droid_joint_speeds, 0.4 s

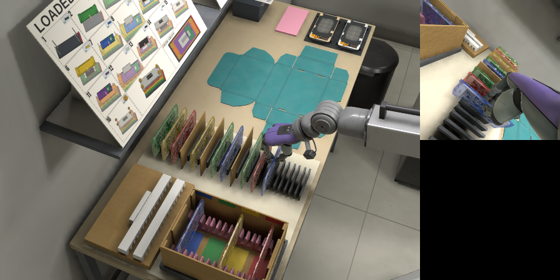R joints -14 78 111 5 -42 -9, 711 193 93, 0 0 -100, 94 34 0, 4, tips 15 39 121, 23 58 122, 6 57 123, -8 31 76, -17 32 67. Torso joints 672. Base. Camera 292 946 1205, 42 -48 -77, -76 -65 0

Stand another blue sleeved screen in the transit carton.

[-0.03, 0.19, -0.018, -0.04, -0.18, 0.06, 1.00, 0.000, 0.000, 0.000, 0.000, 0.000, 0.000, 0.001, -0.003, 0.000, 0.000, -0.003, -0.011, 0.001, -0.001, -0.012, 0.000, 0.000, 0.000, 0.000]
